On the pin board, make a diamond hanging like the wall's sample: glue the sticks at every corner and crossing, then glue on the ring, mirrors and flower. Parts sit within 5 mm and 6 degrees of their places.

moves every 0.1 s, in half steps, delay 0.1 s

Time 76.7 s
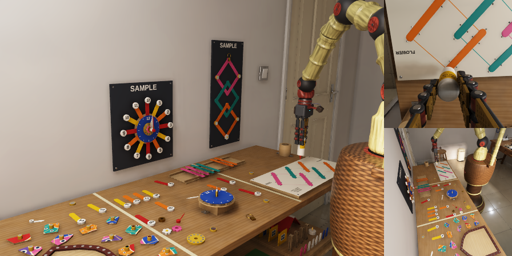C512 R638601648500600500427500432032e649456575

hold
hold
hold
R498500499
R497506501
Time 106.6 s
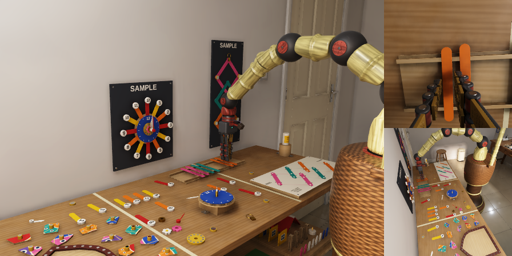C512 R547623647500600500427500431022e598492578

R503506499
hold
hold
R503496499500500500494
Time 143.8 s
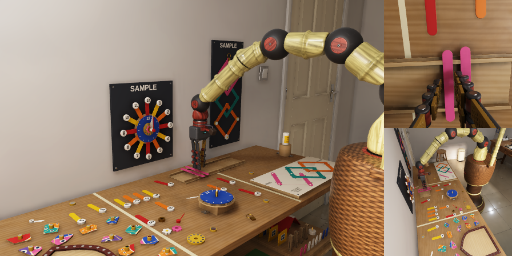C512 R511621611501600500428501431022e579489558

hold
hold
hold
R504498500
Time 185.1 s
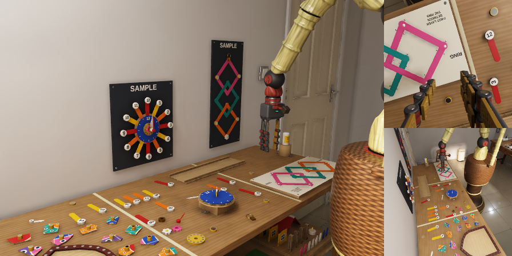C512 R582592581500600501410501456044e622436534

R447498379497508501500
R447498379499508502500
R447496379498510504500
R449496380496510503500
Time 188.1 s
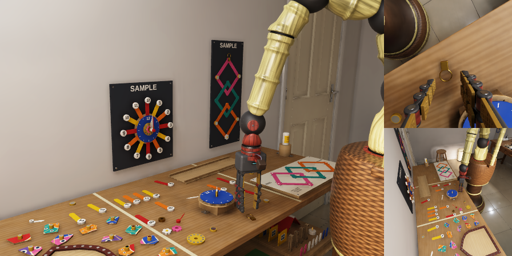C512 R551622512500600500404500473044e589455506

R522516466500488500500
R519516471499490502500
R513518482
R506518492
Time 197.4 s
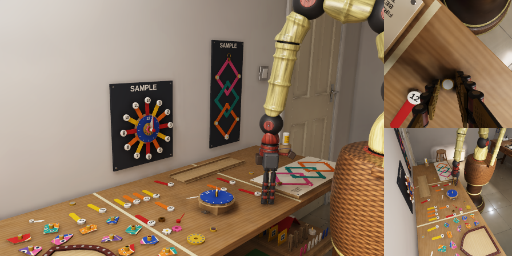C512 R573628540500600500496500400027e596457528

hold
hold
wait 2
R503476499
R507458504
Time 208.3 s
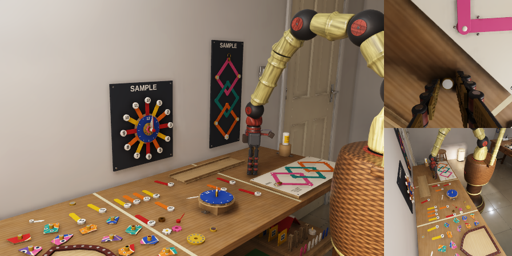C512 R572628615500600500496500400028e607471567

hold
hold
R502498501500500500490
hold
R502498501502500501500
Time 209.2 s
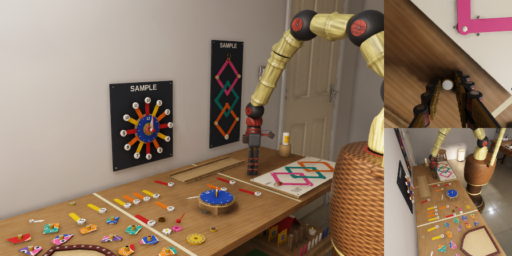C512 R572628615500600500496500400022e607472567

hold
hold
R501496498500500500497
hold
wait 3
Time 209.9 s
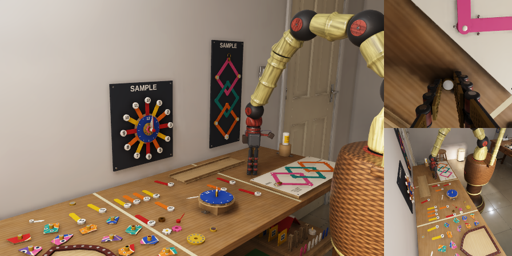C512 R572628615500600500496500400020e607471567

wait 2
R503476499
R510456503
R537446519
R574456535
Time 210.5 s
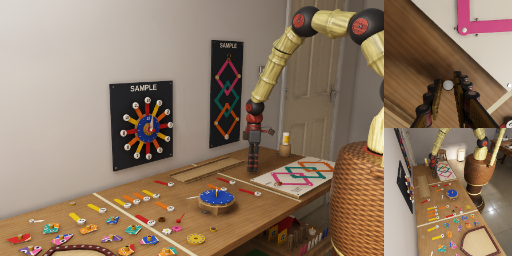C512 R574622616500600500496500400020e610466566

R600472551
R611488556
R614498558
R614498558
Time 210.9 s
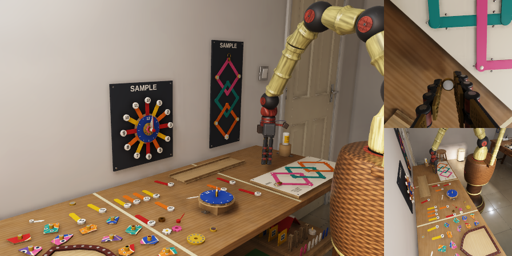C512 R593619625499600500496500400020e619464570

R614496558
R614496558
R612498557
R610500553
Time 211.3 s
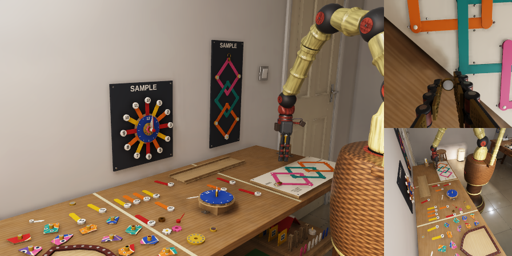C512 R615619637499600500496500400020e633464576

R595502548
R577504539
R560508528
R545510523
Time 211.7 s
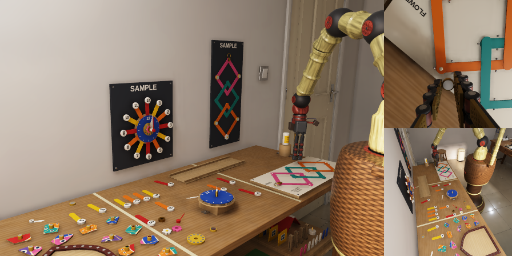C512 R635620647499600500496500400020e646468583

R526506511
hold
hold
hold
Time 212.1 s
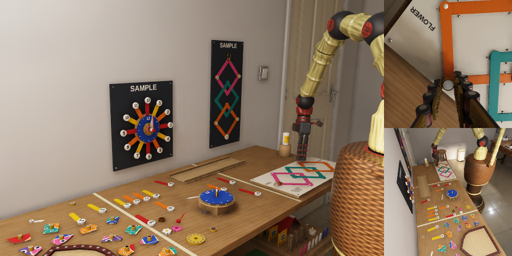C512 R639622649500600500496500400020e648470584

R499498497
hold
hold
R497496496
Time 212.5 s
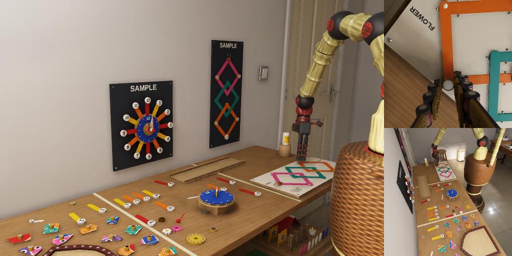C512 R638622649500600500496500400020e647470584

hold
hold
hold
R500504496500498500500
R500510496
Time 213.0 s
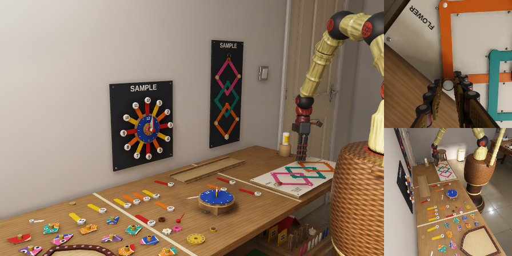C512 R638622649500600500496500400020e647470584

R501514494500498500500
R500510496
R500508496
hold
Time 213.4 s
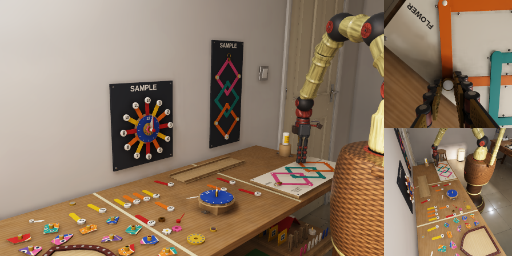C512 R638625648500600500498500400020e647471585

R499502497
hold
R499500497
R499498497500500500506
hold
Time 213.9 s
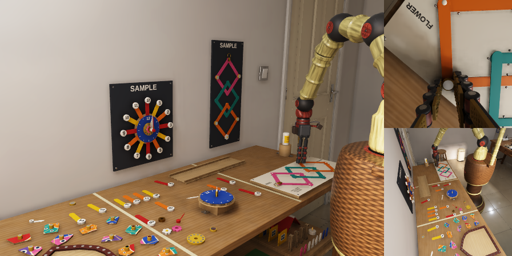C512 R638625648500600500498500400020e647472585

hold
hold
hold
hold
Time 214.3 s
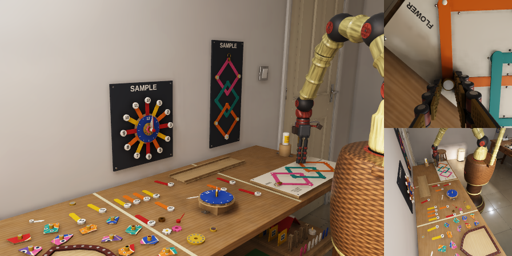C512 R638625648500600500498500400025e647472585

hold
hold
R499480497
R499456497
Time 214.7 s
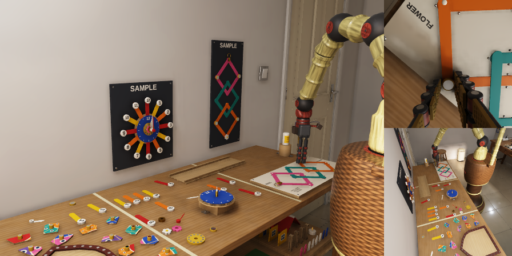C512 R638625648500600500498500400026e647472585

R500422500
R502406496
R501412498
R499436497
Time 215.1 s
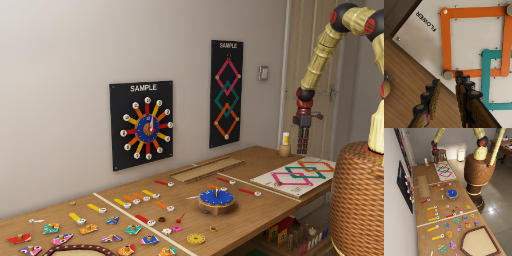C512 R638610648500600500498500400026e648463580

R499466497
hold
hold
hold
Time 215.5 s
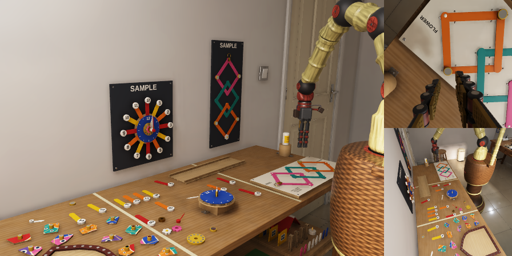C512 R638604648500600500498500400026e648458577

hold
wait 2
R499494497
hold
hold
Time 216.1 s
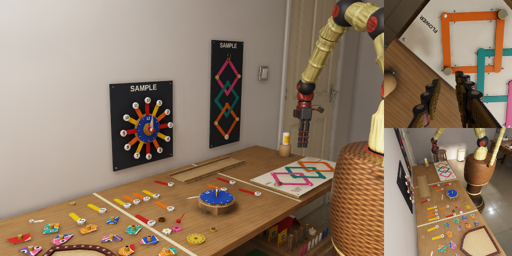C512 R638604648500600500498500400026e648458576

hold
hold
B500503500
B499509500
R500496496 B498517500
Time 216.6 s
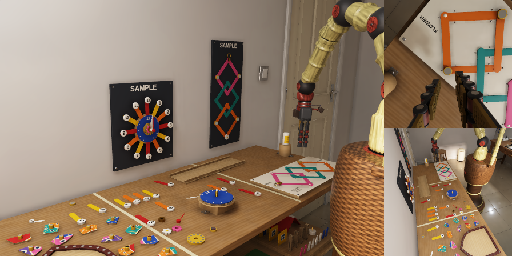C512 R638604648500600500498500400026e648458576

B498524500
B497531500
B496538500
B495544500
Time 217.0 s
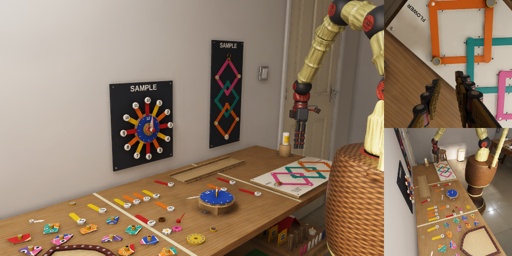C512 R630604640500600500498500400026e641458570

B495550500
B495555500
B494560500
B494565500
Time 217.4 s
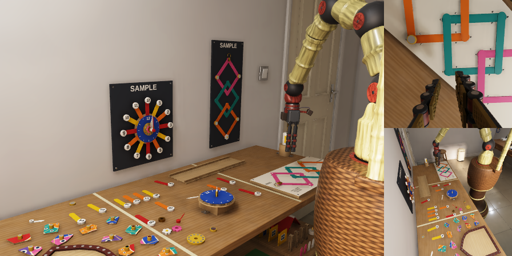C512 R613604624500600500498500400026e623458552

B493569500
B493572500
B493574500
B493576500
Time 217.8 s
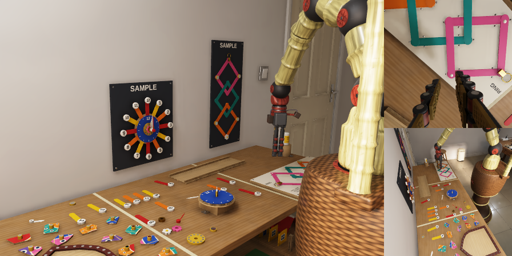C512 R592604604500600500498500400026e602458532

B492577500
B492578500
B492578500
B493577499
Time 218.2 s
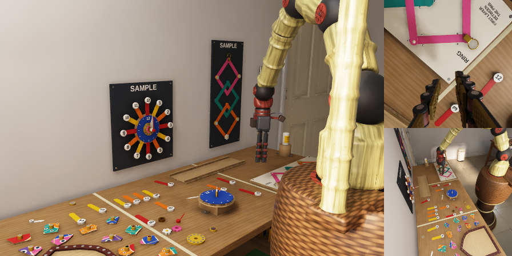C512 R569604582500600500498500400026e579458510

B493575499
B493573500
B493570500
B493567500
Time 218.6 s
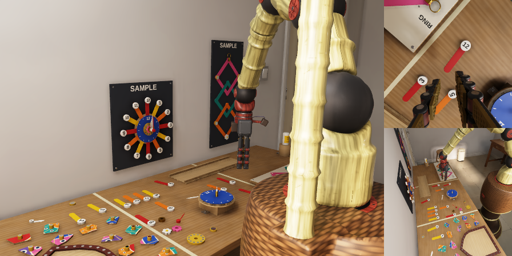C512 R550604564500600500498500400026e563458495

B493562500
B494558500
B495552500
B496547500
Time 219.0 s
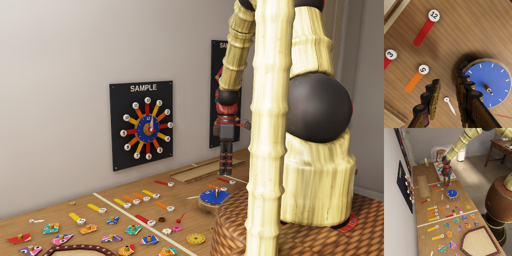C512 R530604545500600500498500400026e540458473

B496541500
B497534500
B497527500
B498520500
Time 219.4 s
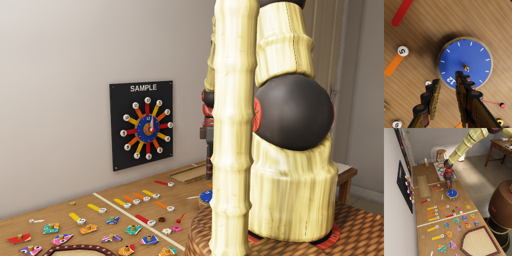C512 R520604535500600500498500400026e531458465

B498513500
B499506500
hold
hold
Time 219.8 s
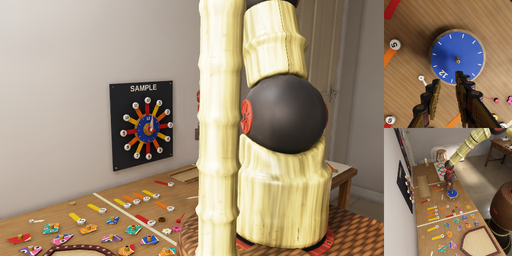C512 R517604532500600500498500400026e527458461

hold
hold
hold
R491480495
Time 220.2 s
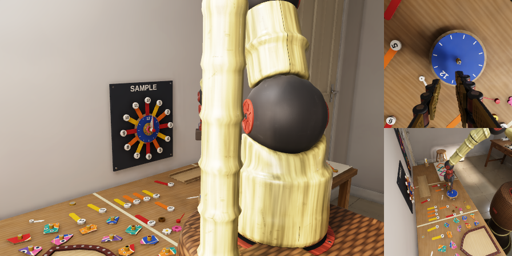C512 R517604532500600500498500400026e527458461

R475466496500502500529
R437466497500510500500
R398480493500520500500
R374490492500524500500
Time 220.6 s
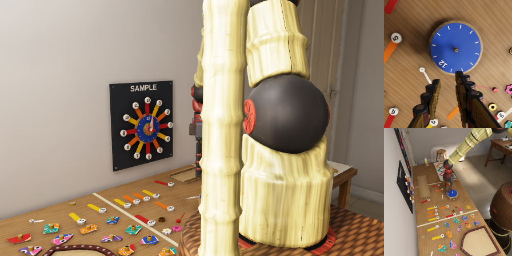C512 R506599532500600500491500400026e521456459

R368494491500524500500
R369496492502524501500
R370498490501524503500
R369494492501524503500
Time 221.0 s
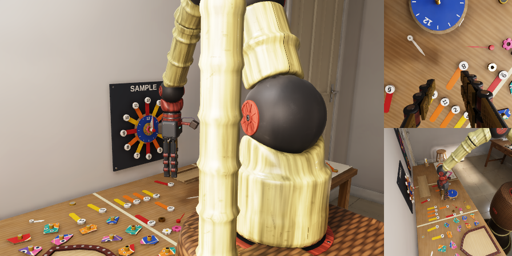C512 R482599531501600500476500403049e511458458

R369496492499524502500
R369496492499524502500
R369498492501524503500
R369496492501524503500
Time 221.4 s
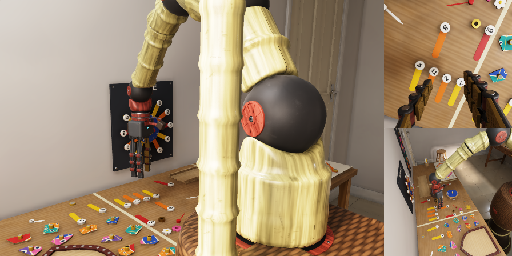C512 R452599530500600500458500409055e494465457

R370496490502524501500
R371496493502524501500
R371496493501524503500
R373496494499524502500
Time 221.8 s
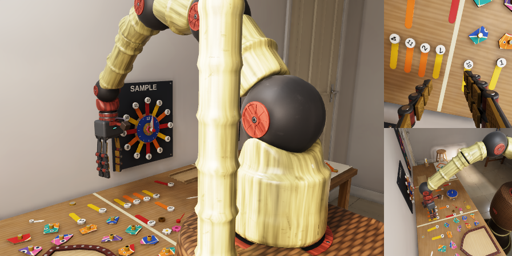C512 R429599529501600500445501417055e483471457

R373498494499524502500
R380506493501524503500
R394520493501522503500
R426538496501516503500
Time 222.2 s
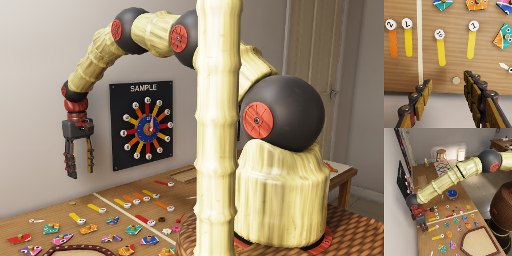C512 R400601528501600499430500429055e466490456

R456556498
R485568499
R497572501
R504566500
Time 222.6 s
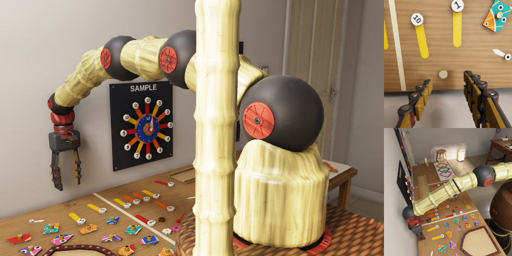C512 R394614528501600499427500431055e462504458

R505552498
R505528498
hold
hold
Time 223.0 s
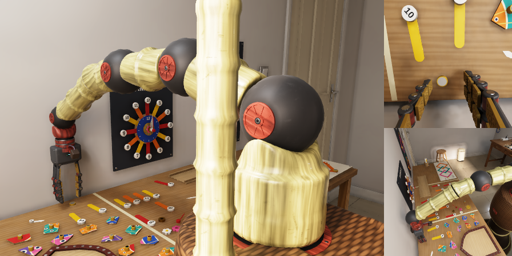C512 R394622528500600500428500431055e461509458

hold
hold
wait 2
R506496501
hold
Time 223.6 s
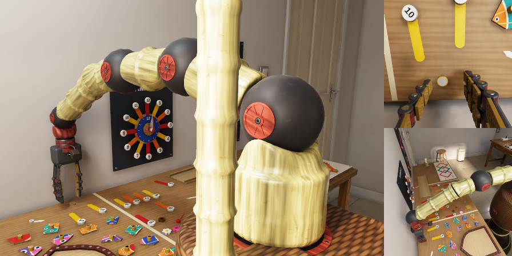C512 R394622528500600500428500431055e461509458

hold
hold
R507506504500500500473
R509518509
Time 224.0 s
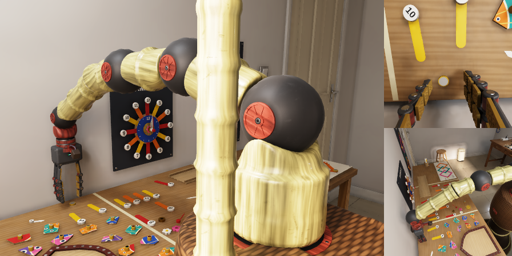C512 R394622528500600500428500431055e462510459

R510524512
R507522508
R504516504
R504512497
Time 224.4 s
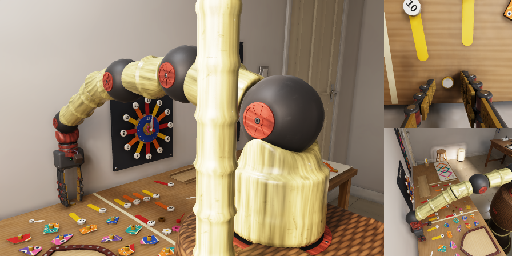C512 R395628531500600499428500431035e462516460

R504504497
hold
hold
R505498498500500500490
hold
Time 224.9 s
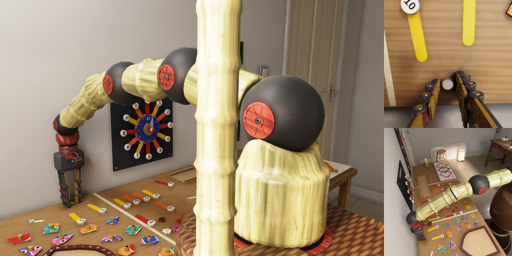C512 R395629531500600500428500431028e462517460

hold
hold
hold
R504498497
hold
